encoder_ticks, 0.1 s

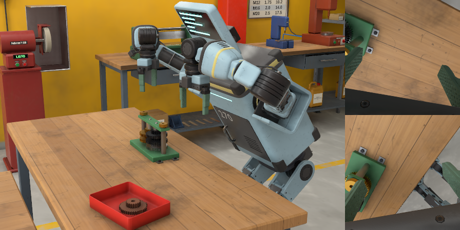R joints 156 47 -90 114 -58 103 119, 406 -203 215, 0 1 -100, -75 -66 0, 110. L joints 151 45 -84 113 -60 105 -97, 411 197 214, 0 0 -100, -17 98 0, 110. Torso joints 328. Base. Camera 1216 1617 643, -44 -86 -27, -89 45 0
3823,2582,1028,3343,1387,3215,3402,110,3769,2565,1089,3332,1365,3247,940,110,328,0,0,2048

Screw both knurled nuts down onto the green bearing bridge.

done
